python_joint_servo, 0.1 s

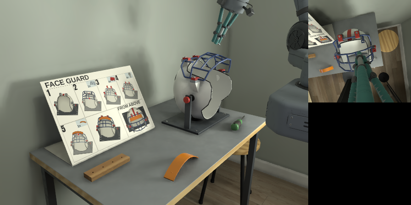R joints 58 -25 15 91 -2 69 -91, 536 -302 375, 36 6 -93, 50 -86 14, 11. Torso joints 754. Camera -15 760 472, 62 -72 -31, -76 -65 0
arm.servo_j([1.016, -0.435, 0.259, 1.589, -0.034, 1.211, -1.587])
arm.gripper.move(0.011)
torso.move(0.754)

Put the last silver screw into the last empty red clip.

arm.servo_j([1.124, -0.404, 0.425, 1.406, 0.055, 1.276, -1.915])
arm.gripper.move(0.009)
